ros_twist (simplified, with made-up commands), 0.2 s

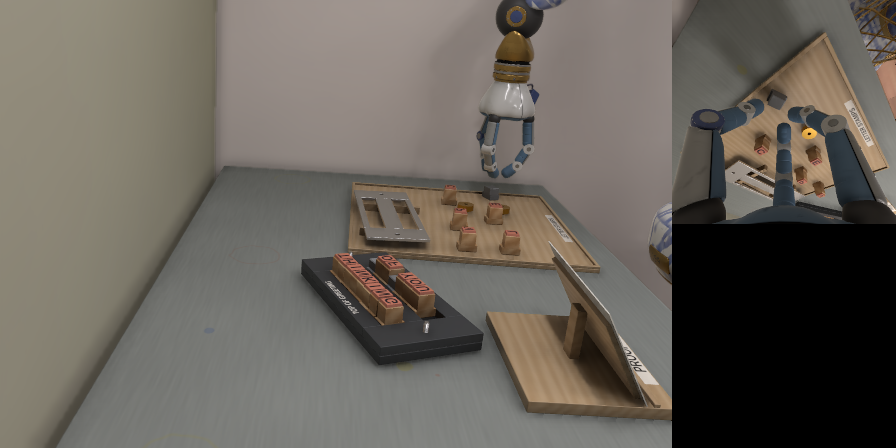R 395 -239 64, 0 1 -100, -34 94 1, 25, tips 0 -34 147, 12 7 147, -12 7 147. Base. Camera 697 946 347, -2 -95 -32, -100 0 6

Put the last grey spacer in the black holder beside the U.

twist: {linear: {x: 0.000, y: -0.001, z: -0.007}, angular: {x: 0.00, y: 0.00, z: 0.02}}
gripper: {position: 0.025}
thumb: {thumb_x: 0.000, thumb_y: 0.000, thumb_z: 0.000}
index: {index_x: 0.000, index_y: 0.000, index_z: 0.000}
middle: {middle_x: 0.000, middle_y: 0.000, middle_z: 0.000}
cmd_vel: {linear: {x: 0.000, y: 0.000}, angular: {z: 0.00}}
